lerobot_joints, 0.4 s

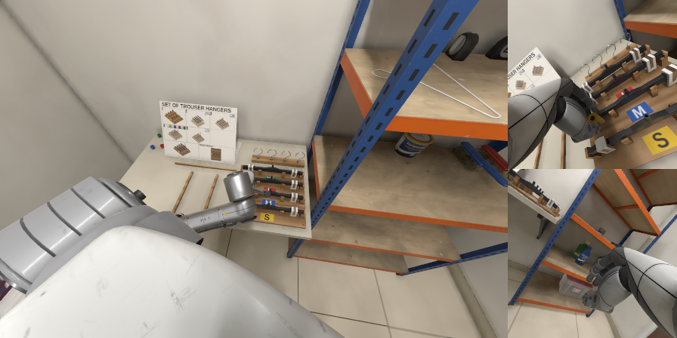R joints -2 59 -116 91 -83 -95 149, 98 -329 812, 49 5 -87, 87 7 50, 26, tips 15 30 134, 25 71 135, 6 72 136, -11 72 131. L joints -3 32 -37 134 -12 -99 69, 428 269 969, 0 1 -100, -88 -47 0, 16, tips 16 -35 134, 25 -66 135, 7 -67 135, -11 -46 62. Torso joints 900. Base. Head 33 51. Camera 115 41 1594, 53 34 -78, 55 -84 0
{"right_j1.pos": -1.6, "right_j2.pos": 58.9, "right_j3.pos": -116.1, "right_j4.pos": 91.2, "right_j5.pos": -83.4, "right_j6.pos": -94.9, "right_j7.pos": 148.7, "right_grip.pos": 25, "right_thumb_x.pos": 15.1, "right_thumb_y.pos": 29.6, "right_thumb_z.pos": 134.1, "right_index_x.pos": 25.1, "right_index_y.pos": 71.2, "right_index_z.pos": 135.3, "right_middle_x.pos": 6.5, "right_middle_y.pos": 71.6, "right_middle_z.pos": 135.5, "right_ring_x.pos": -11.1, "right_ring_y.pos": 72.1, "right_ring_z.pos": 131.2, "left_j1.pos": -2.6, "left_j2.pos": 31.8, "left_j3.pos": -36.6, "left_j4.pos": 133.9, "left_j5.pos": -12.0, "left_j6.pos": -99.0, "left_j7.pos": 68.7, "left_grip.pos": 15, "left_thumb_x.pos": 16.0, "left_thumb_y.pos": -34.5, "left_thumb_z.pos": 133.7, "left_index_x.pos": 25.3, "left_index_y.pos": -66.2, "left_index_z.pos": 135.0, "left_middle_x.pos": 6.8, "left_middle_y.pos": -66.6, "left_middle_z.pos": 135.1, "left_ring_x.pos": -10.8, "left_ring_y.pos": -46.2, "left_ring_z.pos": 61.8, "t1.pos": 900.3, "forward.pos": 0.0, "left.pos": 0.0, "turn_left.pos": 0.0, "pan.pos": 33.1, "tilt.pos": 50.9}

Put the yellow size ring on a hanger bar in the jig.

{"right_j1.pos": -1.6, "right_j2.pos": 59.0, "right_j3.pos": -116.1, "right_j4.pos": 91.3, "right_j5.pos": -83.4, "right_j6.pos": -94.9, "right_j7.pos": 148.6, "right_grip.pos": 25, "right_thumb_x.pos": 15.3, "right_thumb_y.pos": 30.1, "right_thumb_z.pos": 134.2, "right_index_x.pos": 25.1, "right_index_y.pos": 71.2, "right_index_z.pos": 135.3, "right_middle_x.pos": 6.4, "right_middle_y.pos": 71.6, "right_middle_z.pos": 135.5, "right_ring_x.pos": -11.1, "right_ring_y.pos": 72.1, "right_ring_z.pos": 131.2, "left_j1.pos": 4.1, "left_j2.pos": 25.2, "left_j3.pos": -45.0, "left_j4.pos": 133.0, "left_j5.pos": -15.2, "left_j6.pos": -104.8, "left_j7.pos": 67.2, "left_grip.pos": 0, "left_thumb_x.pos": 14.1, "left_thumb_y.pos": -42.2, "left_thumb_z.pos": 131.7, "left_index_x.pos": 25.4, "left_index_y.pos": -62.7, "left_index_z.pos": 134.1, "left_middle_x.pos": 6.9, "left_middle_y.pos": -62.3, "left_middle_z.pos": 133.2, "left_ring_x.pos": -10.8, "left_ring_y.pos": -46.1, "left_ring_z.pos": 60.6, "t1.pos": 899.7, "forward.pos": 0.0, "left.pos": 0.0, "turn_left.pos": 0.0, "pan.pos": 33.1, "tilt.pos": 50.9}
